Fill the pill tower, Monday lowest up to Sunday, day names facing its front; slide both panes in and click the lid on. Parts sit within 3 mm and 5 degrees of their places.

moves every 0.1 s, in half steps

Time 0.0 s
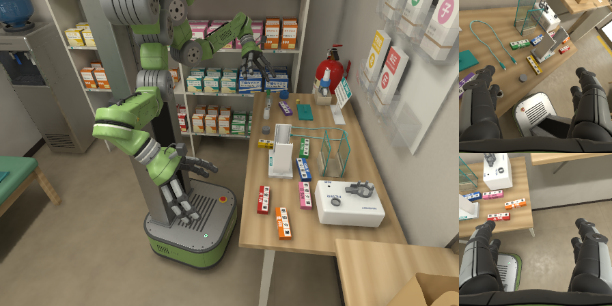C541 R477627362567573487478503403126t518426647i518574647m482574647r482426647e438597445 L527626520529562427430463440126t518574647i518426647m482426647r482574647e454596512

Lt500499500i500501500m500501500r500499500
R495520503504508501500 L502506494505508491500t500494500i500506500m500506500r500494500
R488552505511518503500 L507518485511522476500t500488500i500512500m500512500r500488500
R479588508517528505500 L514526475519536460500t500489500i500512500m500512500r500488500
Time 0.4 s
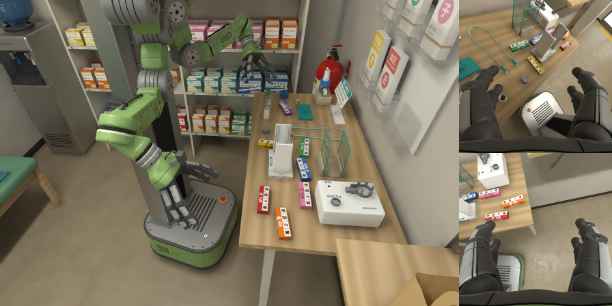C541 R476634362565575486470508405126t518426647i518574647m482574647r482426647e438597447 L528629518529563428420474446114t518565647i518435647m482435647r482565647e453598512

R473612513520534508500 L521526467524548449500t500491500i500511500m500511500r500489500
R471626520522534511500 L525522459528554444500t500494500i500511500m500511500r500489500
R500500500500500500500 L500500500500500500500t500495500i500511500m500511500r500489500
Lt500495500i500511500m500511500r500489500
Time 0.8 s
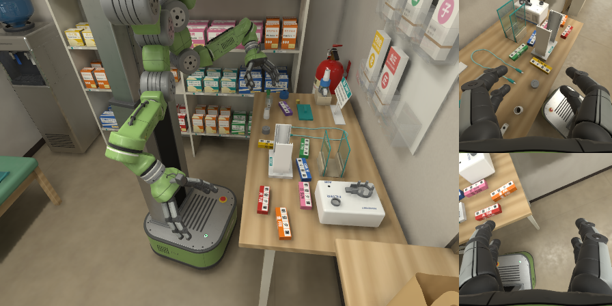C541 R473644363562577483460513409126t518426647i518574647m482574647r482426647e438600451 L530631515528564428410491457093t518557647i518448647m482448647r482552647e451604515

R507454492 Lt500493500i500511500m500511500r500489500
Lt500492500i500511500m500511500r500489500
Lt500492500i500511500m500511500r500489500
Lt500491500i500512500m500512500r500488500
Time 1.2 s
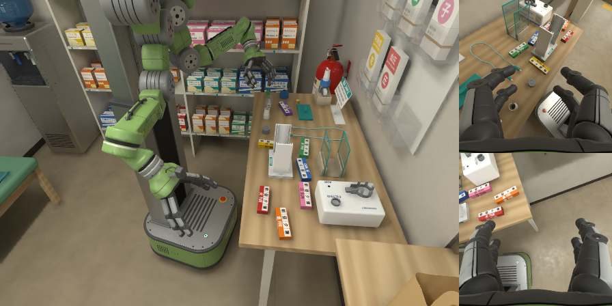C541 R473643363562577484461512409126t518426647i518574647m482574647r482426647e438599450 L530631515528563428411489455071t518548647i518460647m482460647r482540647e452603514

L499500502t500491500i500512500m500512500r500488500
Lt500491500i500512500m500512500r500488500
Lt500490500i500513500m500513500r500487500
Lt500488500i500511500m500511500r500489500
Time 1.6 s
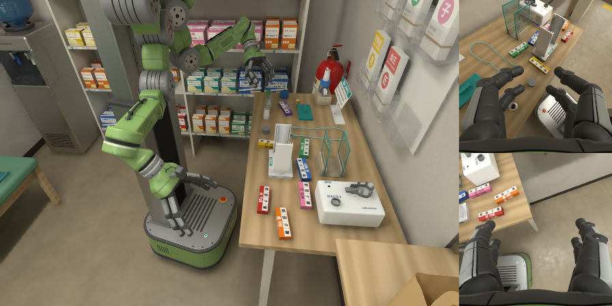C541 R473643363562577484461512409126t518426647i518574647m482574647r482426647e438599450 L530631515528563428411489455045t518536647i518475647m482475647r482525647e452603514

Lt500488500i500506500m500506500r500494500
Lt500487500i500504500m500504500r500496500
Lt500496499i500507498m500507498r500493498
Lt500488496i500519493m500519493r500481493
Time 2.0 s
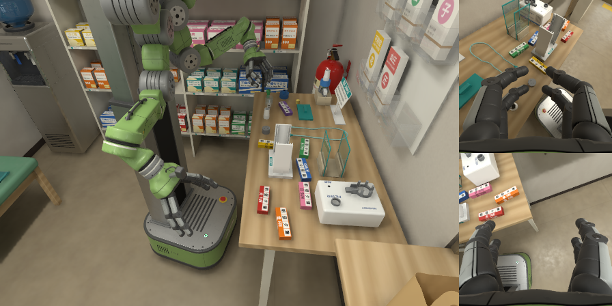C541 R473643363562577484461512409126t518426647i518574647m482574647r482426647e438599450 L530631515528563428411489455025t518524647i518482646m482482646r482518646e452603514

R495514503502504501500 L506502500502508494500t500497500i500499500m500499500r500501500
R487542509507514504500 L520510496510522482500t500492498i500506498m500506498r500494498
R478576516512522510500 L537518488518538470500t500502502i500490503m500490503r500510503
R472602525515528513500 L550522480523552459500
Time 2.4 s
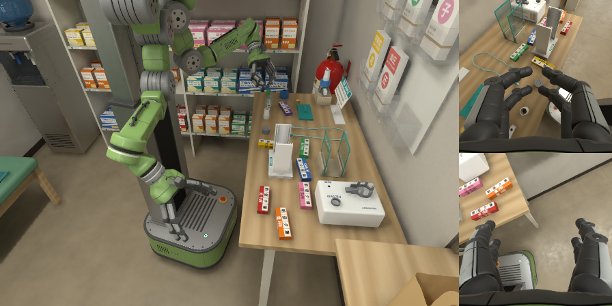C541 R470654365557580482451516414126t518426647i518574647m482574647r482426647e439600452 L535633513524566428404505473017t518518646i518485645m482485645r482515645e454606518

R467616532517528513500 L556520467528558456500
R468622536517524513500 L558516453532560455500
R469622539519520514500 L555512435536560459500
R470620545519518514500 L548506418539558462500
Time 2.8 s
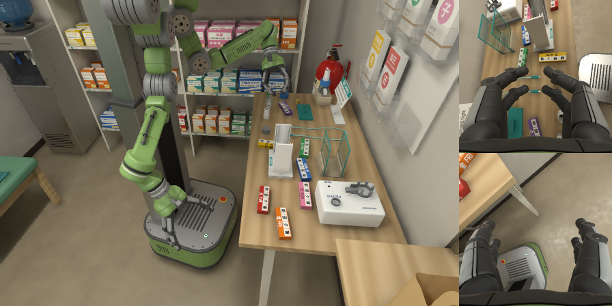C541 R464679372547587485436521426126t518426647i518574647m482574647r482426647e439603456 L546637503515576436408535519023t518520647i518481646m482481646r482519646e463611527

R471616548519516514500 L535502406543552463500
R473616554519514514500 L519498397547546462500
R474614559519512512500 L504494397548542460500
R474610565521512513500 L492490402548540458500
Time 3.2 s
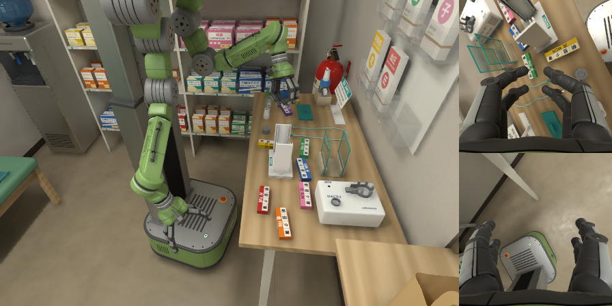C541 R458703384538592494428525436126t518426647i518574647m482574647r482426647e439607455 L550637483520589459432543560024t518520647i518481646m482481646r482519646e470613529

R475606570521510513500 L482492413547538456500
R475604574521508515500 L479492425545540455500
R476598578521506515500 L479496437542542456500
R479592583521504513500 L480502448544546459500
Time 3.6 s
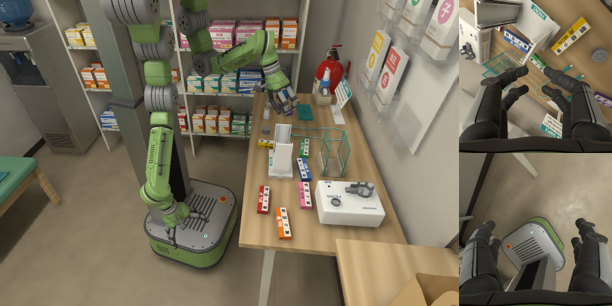C541 R453724400529596506422527444126t518426647i518574647m482574647r482426647e439611452 L547637468539590480466534588024t518520647i518481646m482481646r482519646e472614528

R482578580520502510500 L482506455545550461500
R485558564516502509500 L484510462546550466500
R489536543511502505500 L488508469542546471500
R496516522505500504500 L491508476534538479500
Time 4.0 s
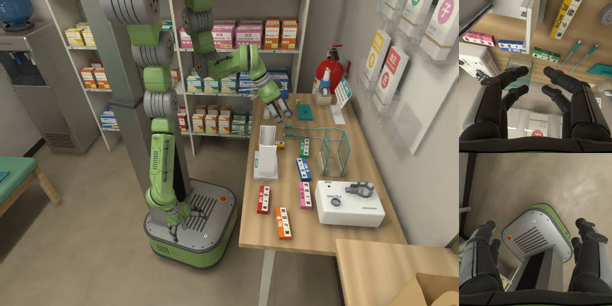C541 R450735412525596516420529448126t518426647i518574647m482574647r482426647e439614448 L544638461554584491504508600024t518520647i518481646m482481646r482519646e473615527

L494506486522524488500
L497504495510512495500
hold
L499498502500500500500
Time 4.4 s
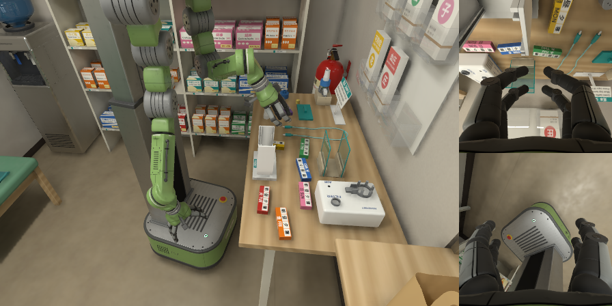C541 R450735412524596516420529448126t518426647i518574647m482574647r482426647e439614448 L544639460557582493512500599024t518520647i518481646m482481646r482519646e473616526

hold
hold
L495482509500500508500
L492466519500502521500e513496483
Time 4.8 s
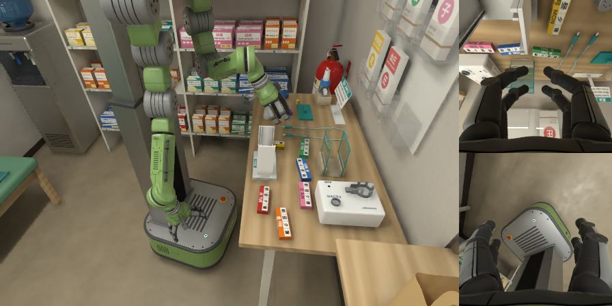C541 R450735412524596516420529448126t518426647i518574647m482574647r482426647e439614448 L544638460555583493512500599024t518520647i518481646m482481646r482519646e473615526

L486468531502504536500e522492475
L481486540502506549500
L480506546502508557500
Re500502500 L479530550500510561500t500503500i500497501m500497501r500503501e519464499
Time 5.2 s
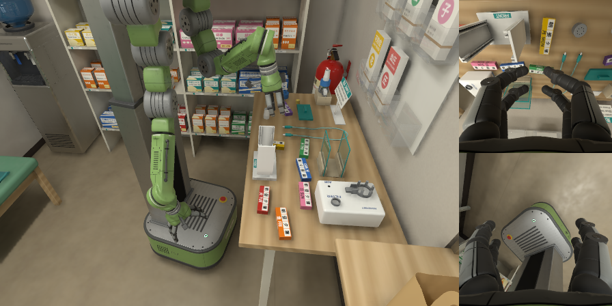C541 R450735412524596516420529448126t518426647i518574647m482574647r482426647e439614448 L540635467527596492516504599024t518520647i518481646m482481646r482519646e477612522

L480564546500508554500t500508500i500491501m500491501r500509501
L482594538501506546500t500510500i500489500m500489500r500511500
L486616527501504532500
L492616514499502518500
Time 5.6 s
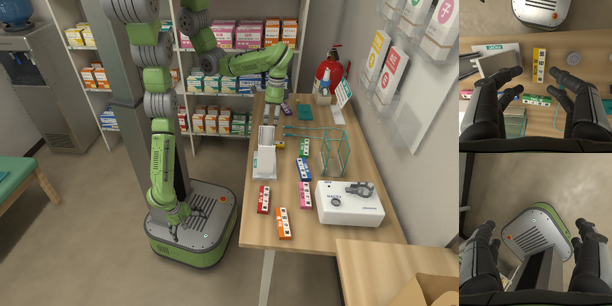C541 R450735412524596516420529448126t518426647i518574647m482574647r482426647e439614448 L535655476492599491518510598044t518530647i518470647m482470647r482530647e479611524

L496598507
L499570504
L499536502
hold
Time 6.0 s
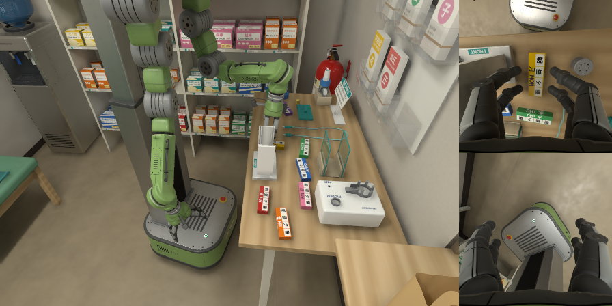C541 R450735412524596516420529448126t518426647i518574647m482574647r482426647e439614448 L535668476491599491518511598045t518531647i518469646m482469646r482531646e477614525

L498500501
hold
L498504499t500498500i500502500m500502500r500498500
L501524498t500496499i500505499m500505499r500495499
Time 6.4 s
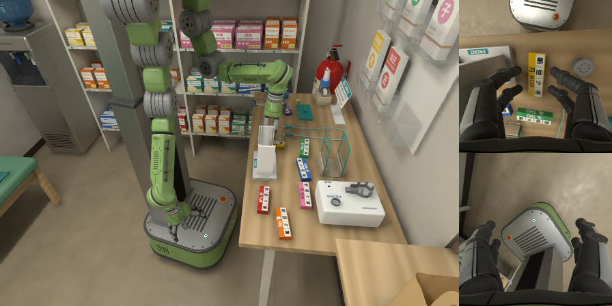C541 R450735412524596516420529448126t518426647i518574647m482574647r482426647e439614448 L535669476491599491518511598044t518530647i518470646m482470646r482530646e477614525

L501546498500502500500t500499500i500502500m500502500r500498500
L501556498
L501550498t500498501i500501501m500501501r500499501
L500532500t500495500i500504500m500504500r500496500
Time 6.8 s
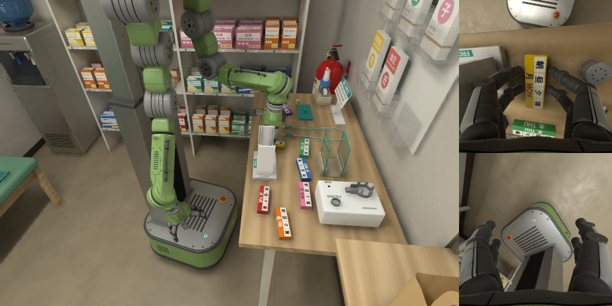C541 R450735412524596516420529448126t518426647i518574647m482574647r482426647e439614448 L535680475491599491519510598040t518528647i518472647m482472647r482528647e477616525

L500512500t500494500i500505500m500505500r500495500
Lt500494500i500505500m500505500r500495500
L498500501t500499500i500500501m500501500r500495500
Lt500495498i500506498m500506498r500495498
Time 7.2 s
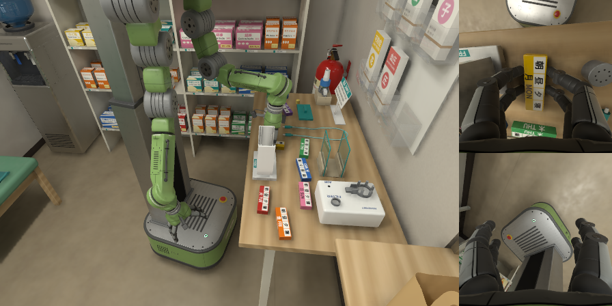C541 R450735412524596516420529448126t518426647i518574647m482574647r482426647e439614448 L535680475491599491519511598034t518524647i518474647m482474647r482524647e477616525

Lt500490496i500516495m500515495r500486495
Lt500484494i500524491m500524492r500479492
Lt500484494i500524491m500524492r500478492
L498480499t500484494m500523492
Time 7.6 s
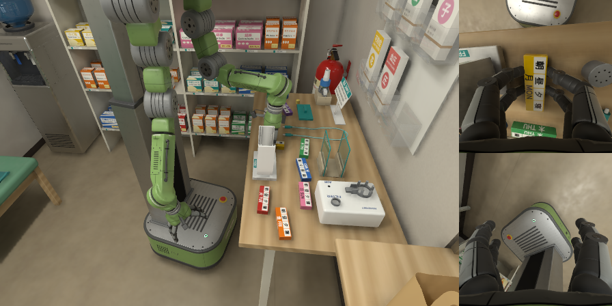C541 R450735412524596516420529448126t518426647i518574647m482574647r482426647e439614448 L535680475491599491519510598030t518523646i518476646m482477646r482523646e477616525

L498448499m500522492
L500410500r500478492
L500382500500502500500
L498366491500512500500
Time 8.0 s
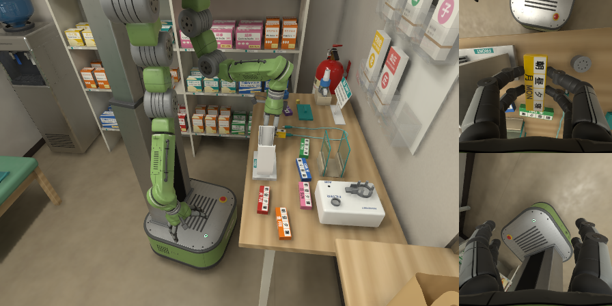C541 R450735412524596516420529448126t518426647i518574647m482574647r482426647e439614448 L535661475492599491520511597030t518523646i518476646m482477646r482523646e478614524

L496362480502528499500
L493376467502548499500
L490396451503570497500
L486424442502584499500
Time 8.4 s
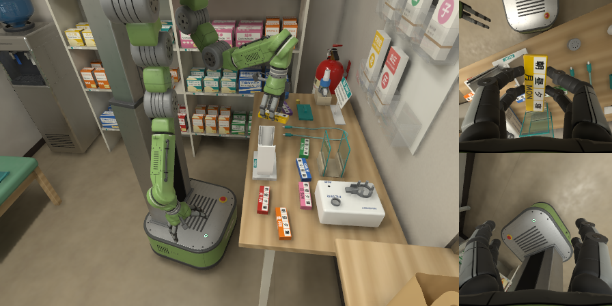C541 R450735412524596516420529448126t518426647i518574647m482574647r482426647e439614448 L534640469491599495549509587030t518523646i518476646m482477646r482523646e483603519

L485450439502588499500
L485472439500588500500
L485488439499588502500
L485498439499586502500
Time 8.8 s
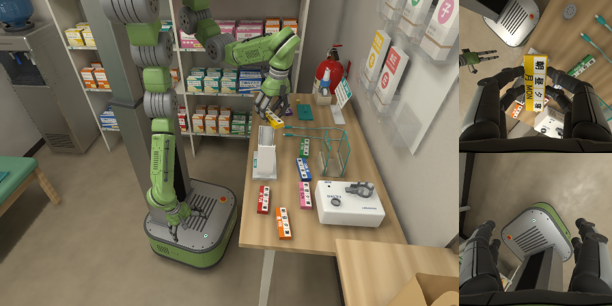C541 R450735412524596516420529448126t518426647i518574647m482574647r482426647e439614448 L530633455490599503593508535030t518523646i518476646m482477646r482523646e488593510

L486508443501582504500
L489518453499568504500
L491530468499546502500
L495528484498526501500
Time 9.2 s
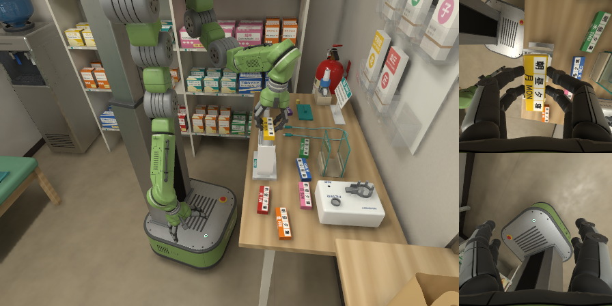C541 R450735412524596516420529448126t518426647i518574647m482574647r482426647e439614448 L529638446490599508599510493030t518523646i518476646m482477646r482523646e491593502

hold
L499502502498502499500
hold
hold
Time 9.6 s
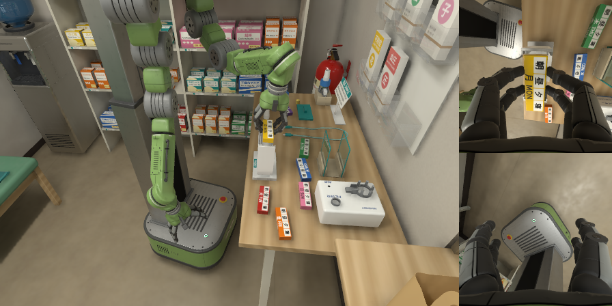C541 R450735412524596516420529448126t518426647i518574647m482574647r482426647e439614448 L529639446490599508599510490030t518523646i518476646m482477646r482523646e491595501

L497506503501500498500
L496512505501502498500
L496512505
L499508504
